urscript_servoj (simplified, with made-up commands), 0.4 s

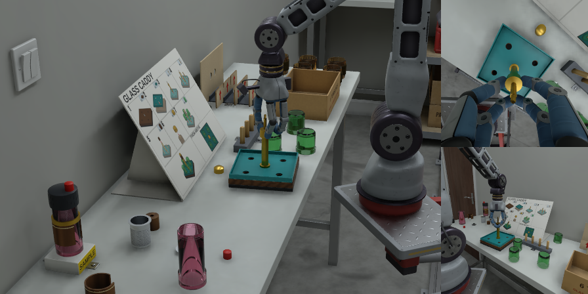R joints 30 -7 134 0 53 56, 583 -157 949, 0 0 -100, 6 -100 0, 19, tips 18 -18 146, 18 17 146, -18 4 146, -18 -5 145. Torso joints 291. Base. Camera 1241 1464 1672, -28 -87 -40, -95 31 -2
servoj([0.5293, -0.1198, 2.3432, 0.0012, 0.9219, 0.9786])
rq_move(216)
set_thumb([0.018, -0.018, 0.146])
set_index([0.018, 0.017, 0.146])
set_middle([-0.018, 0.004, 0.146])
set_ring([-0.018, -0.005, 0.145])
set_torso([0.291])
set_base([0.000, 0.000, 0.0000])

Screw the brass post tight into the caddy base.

servoj([0.5258, -0.1216, 2.3449, 0.0017, 0.9221, 1.0614])
rq_move(246)
set_thumb([0.019, 0.008, 0.133])
set_index([0.018, -0.020, 0.125])
set_middle([-0.018, -0.032, 0.120])
set_ring([-0.018, 0.029, 0.121])
set_base([0.000, 0.000, -0.0001])
